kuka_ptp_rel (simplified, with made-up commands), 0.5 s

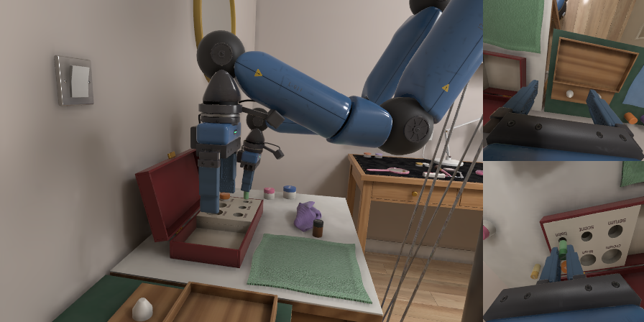R joints -9 20 71 -1 -84 9, 581 -140 98, 14 0 -99, 0 100 0, 16. L joints 17 22 94 0 -115 -17, 531 353 233, 0 0 -100, 0 100 0, 94. Torso joints 794. Base. Camera 388 845 404, 21 -96 -21, -98 -22 3

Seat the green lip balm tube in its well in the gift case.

R: PTP_REL {A1 0.05, A2 0.19, A3 -1.18, A4 0.01, A5 0.98, A6 -0.02}
R: GRIP(12.3)
L: PTP_REL {A1 -0.02, A2 0.04, A3 -0.08, A4 -0.01, A5 0.03, A6 0.01}
